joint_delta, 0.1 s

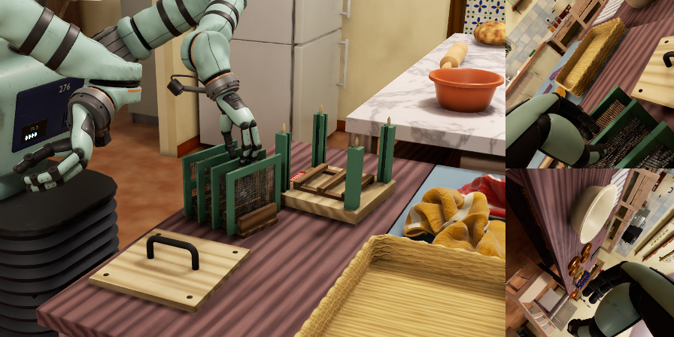R joints 161 58 -147 114 -143 129 -172, 474 -376 240, -49 -80 -34, 87 -48 -12, 33, tips 12 16 104, 18 62 105, 3 62 105. L joints 134 58 -105 115 94 -64 95, 545 56 136, 0 0 -100, -96 27 0, 15, tips 13 -25 104, 17 -53 105, 4 -53 105. Torso joints 129. Base. Camera 1099 -942 564, -43 82 -37, 89 47 0

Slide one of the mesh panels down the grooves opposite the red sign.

Rt500500500i501500500m500500500 L492498498504485503510493t500497500i500505500m500505500 B500500500
